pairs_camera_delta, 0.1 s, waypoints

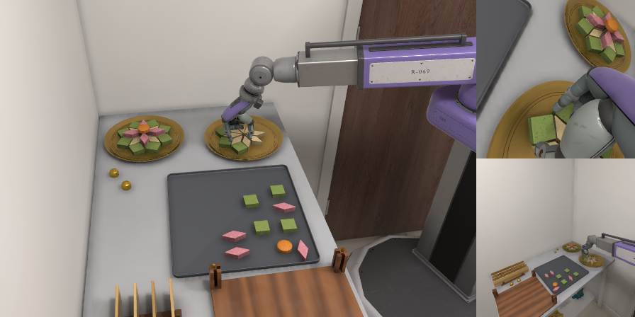R 4 -67 1503, 23 78 58, -97 12 22, 24, tips 15 18 122, 15 77 123, 7 36 87, -9 32 79, -18 32 71. Camera 1753, 2 -79 -61

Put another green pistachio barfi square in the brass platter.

position x=+7 y=+20 z=-26 rotation rx=-0.3 ry=-2.2 rz=+0.4 grip=+1 thumb thumb_x=+0 thumb_y=+0 thumb_z=+0 index index_x=+0 index_y=+0 index_z=+0 middle middle_x=+0 middle_y=+0 middle_z=-1 ring ring_x=+0 ring_y=+0 ring_z=-1 little little_x=+1 little_y=+0 little_z=+1
